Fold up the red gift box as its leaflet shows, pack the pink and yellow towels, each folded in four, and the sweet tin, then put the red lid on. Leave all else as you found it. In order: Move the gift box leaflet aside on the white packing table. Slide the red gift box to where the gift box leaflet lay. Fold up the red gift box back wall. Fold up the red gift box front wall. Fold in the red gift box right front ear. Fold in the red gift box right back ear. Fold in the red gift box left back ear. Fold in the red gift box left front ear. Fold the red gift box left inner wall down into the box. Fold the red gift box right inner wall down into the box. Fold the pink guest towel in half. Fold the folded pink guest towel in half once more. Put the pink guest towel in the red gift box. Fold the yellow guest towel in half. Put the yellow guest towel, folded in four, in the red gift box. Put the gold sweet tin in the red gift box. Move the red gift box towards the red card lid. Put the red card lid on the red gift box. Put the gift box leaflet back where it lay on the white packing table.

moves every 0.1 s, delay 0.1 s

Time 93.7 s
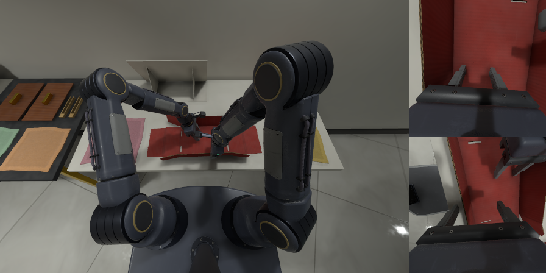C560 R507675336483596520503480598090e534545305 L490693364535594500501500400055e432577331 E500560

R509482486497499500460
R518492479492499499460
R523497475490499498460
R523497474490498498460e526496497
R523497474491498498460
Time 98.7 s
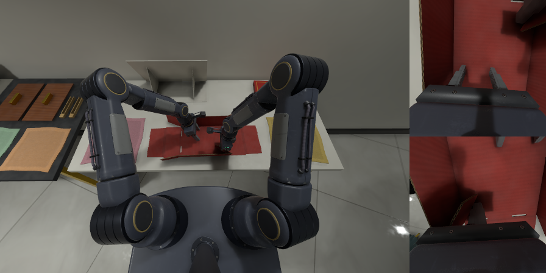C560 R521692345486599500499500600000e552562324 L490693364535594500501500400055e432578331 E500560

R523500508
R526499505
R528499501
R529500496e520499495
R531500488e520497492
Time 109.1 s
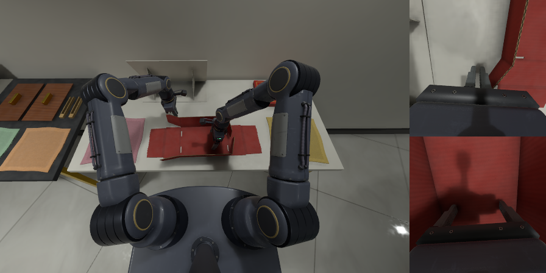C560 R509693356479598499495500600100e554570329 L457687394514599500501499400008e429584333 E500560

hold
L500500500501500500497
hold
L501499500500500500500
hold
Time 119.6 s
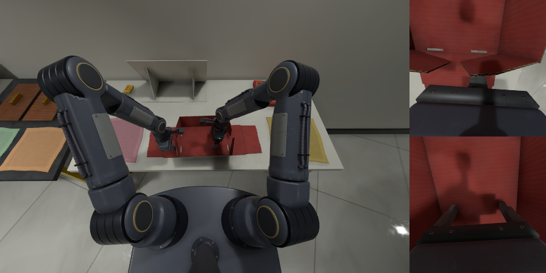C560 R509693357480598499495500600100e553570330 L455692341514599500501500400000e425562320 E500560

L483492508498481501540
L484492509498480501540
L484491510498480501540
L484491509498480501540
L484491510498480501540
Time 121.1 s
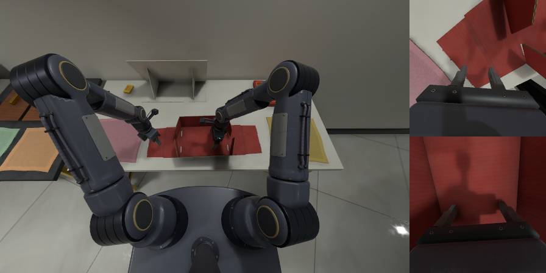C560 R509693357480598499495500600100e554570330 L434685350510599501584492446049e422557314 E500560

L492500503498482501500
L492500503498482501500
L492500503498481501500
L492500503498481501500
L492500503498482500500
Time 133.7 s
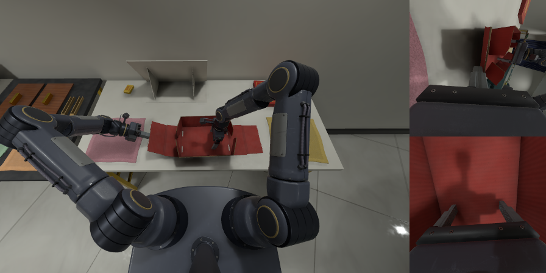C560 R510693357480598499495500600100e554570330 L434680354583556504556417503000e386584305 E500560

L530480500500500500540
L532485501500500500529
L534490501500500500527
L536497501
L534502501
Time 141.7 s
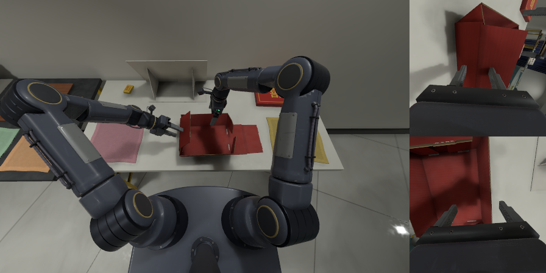C560 R507669379479598499495500600100e556567327 L467673355575566503566425502052e401571311 E500560

R501520498
R501513494
R501505490
R501499488
R501499487
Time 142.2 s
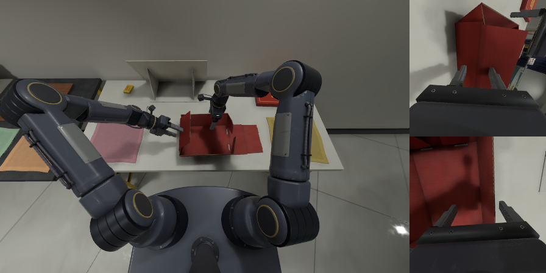C560 R507677377479598499495500600100e556570329 L467673355575566503566425502052e401571311 E500560

R501499487
R501499487
R501499487
R501500487
hold
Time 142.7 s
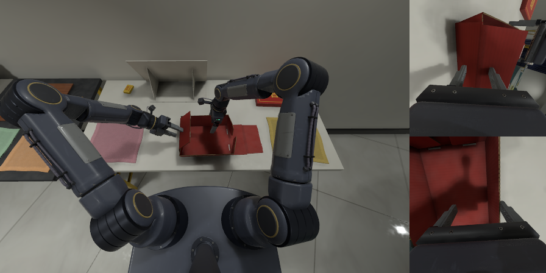C560 R507677372479598499496500600100e556567327 L467673355575566503566425503052e401571311 E500560

hold
R500500499
hold
hold
hold
R503501496
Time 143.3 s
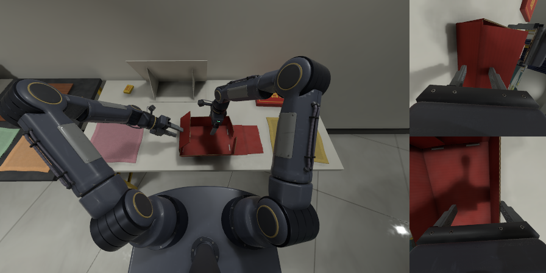C560 R507677370479598499496500600100e556566326 L467673355575566503566425502052e401571311 E500560

R504503494
R504501498
R502497505
R501495508
R500492508
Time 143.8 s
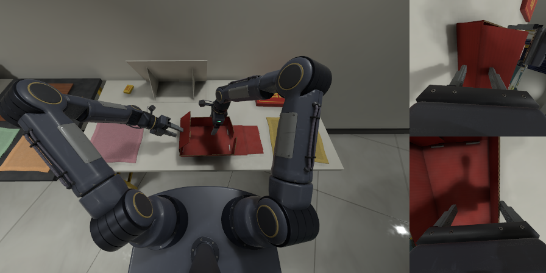C560 R509677370479598499495500600100e557566326 L467673355575566503566425502052e401571311 E500560

R500482504
R500472498500500500470
R501478479
R502490462501500500500
R502498453
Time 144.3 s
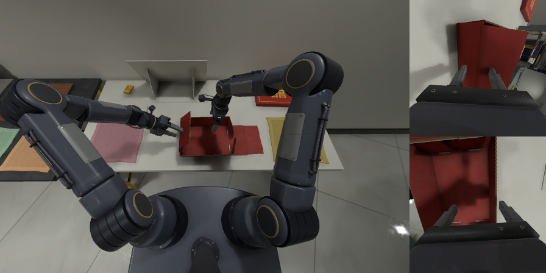C560 R508669367479598499495500600093e558561323 L467673355575566503566425503052e401571311 E500560

R502499451501500500500
R502499452501500500500
R502499452501501500500
R502499452501501500500
R502501454501500500500
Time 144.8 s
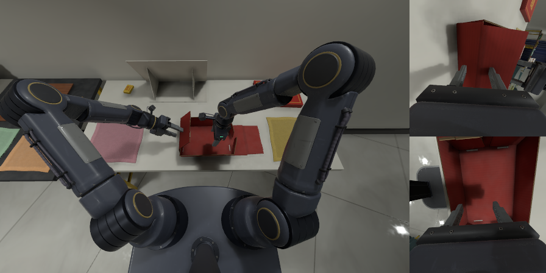C560 R509668343479598502496497600070e559550312 L467673355575566503566425503052e401571311 E500560

R501508465
R501517479
R501520490
R501518496
R501516499
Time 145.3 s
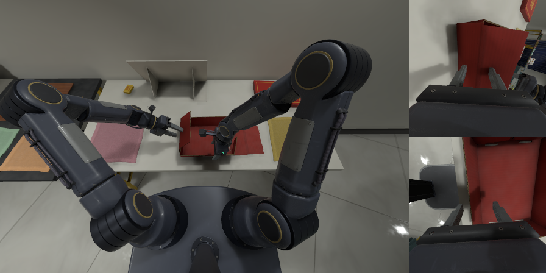C560 R510675330479598502496497600070e554547310 L467673355575566503566425503052e401571311 E500560

R500516500
R500516499
R501515499
R501509499
hold
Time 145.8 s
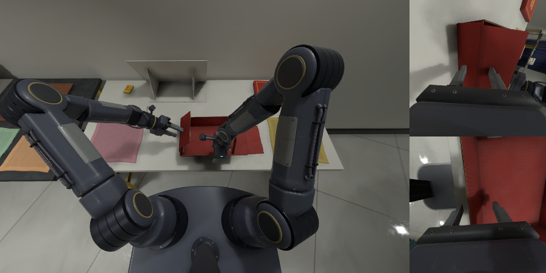C560 R510683330480598502496497600070e549552316 L467673355575566503566425502052e401571311 E500560

hold
R501500499
R501500500500500500494
R500500501
R500499502
R500499503
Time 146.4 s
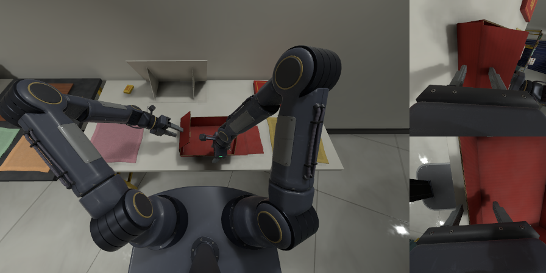C560 R510683331480598502496497600069e548553317 L467673355575566503566425503052e401571311 E500560

R500499503500500500494
R500500503
R501500502500500500494
R501500501
R500499500501500500494
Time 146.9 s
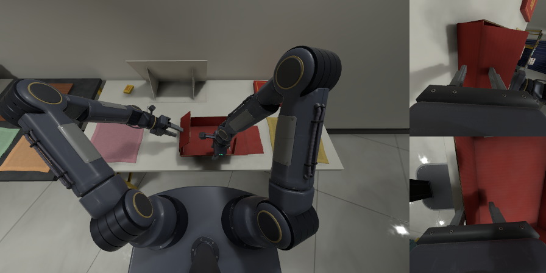C560 R510683332480598502496497600051e549554317 L467673355575566503566425503052e401571311 E500560

hold
R501499499500500500494
R501500499
R501500499500500501494
hold
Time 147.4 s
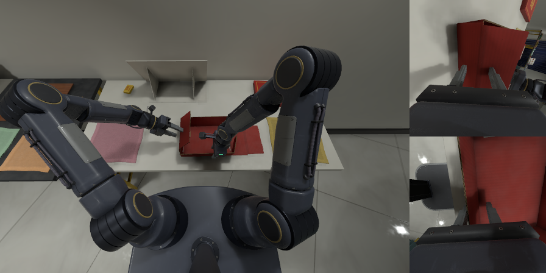C560 R510683333480598502496497600034e549554317 L467673355575566503566425503052e401571311 E500560

R501499499500500500494
hold
R500500500500500500494
hold
R500500499500500500494
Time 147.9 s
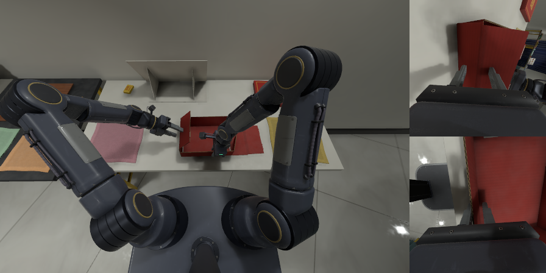C560 R510683333479598502496497600022e549554317 L467673355575566503566425503052e401571311 E500560

R501499499
R501499499500500500494
hold
R500500499500500500497
hold
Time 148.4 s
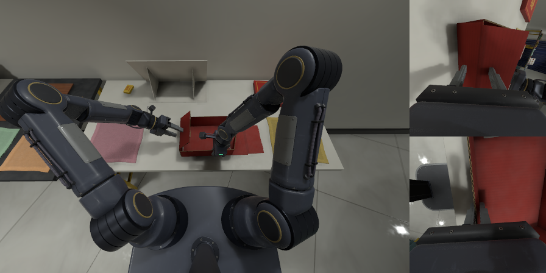C560 R510683333479598502496497600004e550554317 L467673355575566503566425503052e401571311 E500560

R500500499500500500497
hold
hold
R501500499500500500504
hold
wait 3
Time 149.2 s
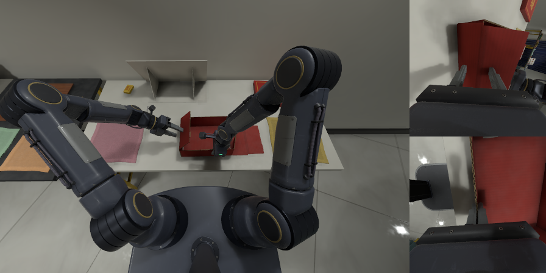C560 R510683333479598503496497600002e549554317 L467673355575566503566425503052e401571311 E500560

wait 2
L505498499500500502503
L509496500500501504506
L511496500499501506500
L511498499499501509508
L510501499500500513500
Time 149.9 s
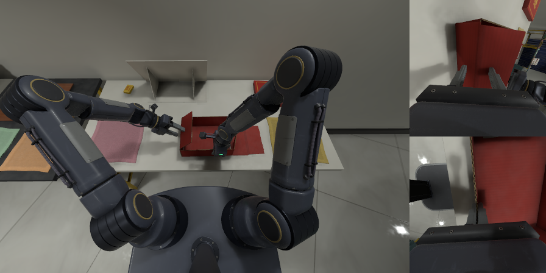C560 R510683333480598503497497600002e549554317 L469672355572570502570428503056e404568312 E500560

L510502499500500516500
L508503499500500518500
L506503499499500520500
L505504499499500521500
L504505499500500521496
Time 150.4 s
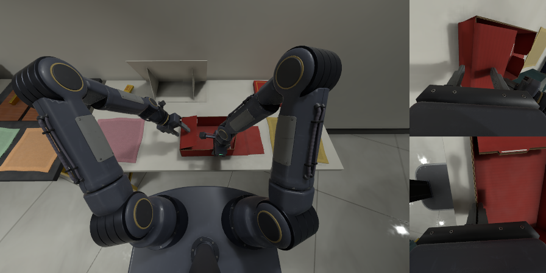C560 R510683333480598503497497600002e549554317 L473673355547588501588453503060e427556315 E500560

L502506499500500521500
L500505499500500520500
L499503500500500513500
hold
hold
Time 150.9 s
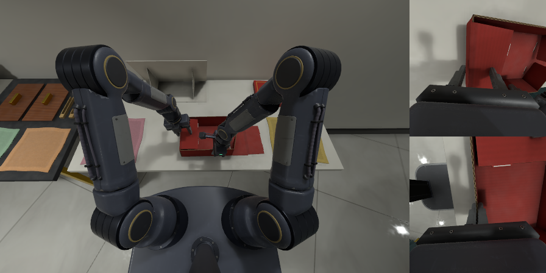C560 R509683333480598503497497600002e548554317 L473675355521598501598479503056e446552315 E500560

hold
hold
L500503499500500507496
L499506499500500513500
L500507499500500515494
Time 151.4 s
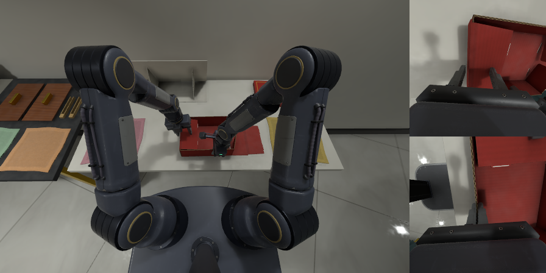C560 R510683333480598503497497600002e549554317 L473676355515599501599485503056e450552315 E500560

L498508499500500513500
L497509499500500509494
L496510499
L495509500500500501494
L495509499
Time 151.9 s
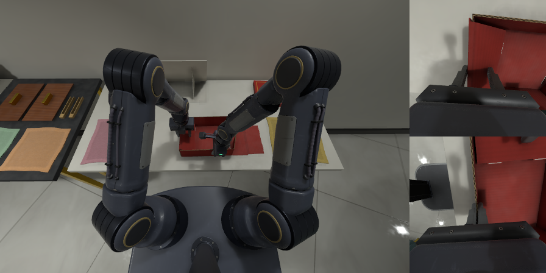C560 R509683333480598503496497600002e549554317 L472680355499600500600501503042e465554315 E500560

L495508499500500500494
L495507499
L496504499500500500494
hold
hold
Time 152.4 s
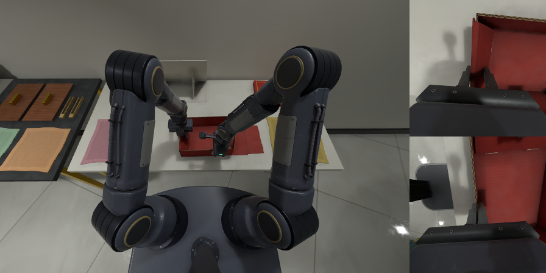C560 R509683333479598502496497600002e549554317 L470683355500600500600500503029e464556317 E500560

L498502499500500500495
L496504499
L496504499500500500495
L495502499
L495502499500500501495
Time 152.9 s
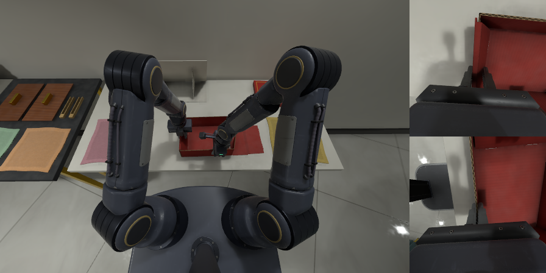C560 R509683333479598503496497600002e549554317 L469684355501600500600499503022e463556318 E500560

hold
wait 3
L495502499
hold
hold
hold
